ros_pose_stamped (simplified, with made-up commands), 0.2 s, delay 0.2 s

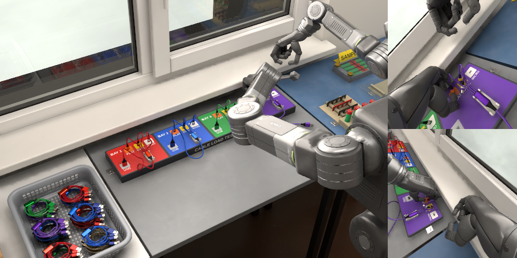R 671 -173 119, -29 18 -94, 79 59 -13, 9, tips 18 30 106, 17 64 108, 6 43 74, -10 40 66, -21 39 59. L 652 -43 32, 8 -3 -100, -93 36 -8, 9, tips 18 -30 106, 18 -64 108, 7 -44 74, -10 -41 66, -21 -39 59. Base. Camera -462 888 1160, 64 -38 -67, -51 -86 0
right_pose: {position: {x: 0.6707, y: -0.1733, z: 0.1192}, orientation: {x: -0.451, y: -0.875, z: -0.013, w: 0.175}}
right_gripper: {position: 0.0093}
right_thumb: {thumb_x: 0.0176, thumb_y: 0.0295, thumb_z: 0.1063}
right_index: {index_x: 0.0175, index_y: 0.0645, index_z: 0.1081}
right_middle: {middle_x: 0.0065, middle_y: 0.0432, middle_z: 0.0738}
right_ring: {ring_x: -0.0100, ring_y: 0.0402, ring_z: 0.0663}
right_little: {little_x: -0.0215, little_y: 0.0393, little_z: 0.0591}
left_pose: {position: {x: 0.6522, y: -0.0433, z: 0.0322}, orientation: {x: -0.563, y: 0.825, z: -0.034, w: 0.026}}
left_gripper: {position: 0.0093}
left_thumb: {thumb_x: 0.0177, thumb_y: -0.0298, thumb_z: 0.1061}
left_index: {index_x: 0.0178, index_y: -0.0644, index_z: 0.1080}
left_middle: {middle_x: 0.0066, middle_y: -0.0438, middle_z: 0.0737}
left_ring: {ring_x: -0.0101, ring_y: -0.0407, ring_z: 0.0658}
left_little: {little_x: -0.0212, little_y: -0.0392, little_z: 0.0594}
base: {forward: 0.0000, left: 0.0000, turn_left: 0.000}

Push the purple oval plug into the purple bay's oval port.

right_pose: {position: {x: 0.6708, y: -0.1732, z: 0.1191}, orientation: {x: -0.452, y: -0.875, z: -0.013, w: 0.175}}
right_gripper: {position: 0.0092}
right_thumb: {thumb_x: 0.0176, thumb_y: 0.0300, thumb_z: 0.1063}
right_index: {index_x: 0.0174, index_y: 0.0643, index_z: 0.1072}
right_middle: {middle_x: 0.0065, middle_y: 0.0433, middle_z: 0.0740}
right_ring: {ring_x: -0.0100, ring_y: 0.0402, ring_z: 0.0664}
right_little: {little_x: -0.0213, little_y: 0.0393, little_z: 0.0592}
left_pose: {position: {x: 0.6523, y: -0.0447, z: 0.0333}, orientation: {x: -0.502, y: 0.864, z: -0.039, w: -0.014}}
left_gripper: {position: 0.0095}
left_thumb: {thumb_x: 0.0176, thumb_y: -0.0296, thumb_z: 0.1061}
left_index: {index_x: 0.0177, index_y: -0.0645, index_z: 0.1080}
left_middle: {middle_x: 0.0065, middle_y: -0.0439, middle_z: 0.0735}
left_ring: {ring_x: -0.0101, ring_y: -0.0402, ring_z: 0.0653}
left_little: {little_x: -0.0216, little_y: -0.0395, little_z: 0.0593}
base: {forward: 0.0000, left: 0.0001, turn_left: 0.000}
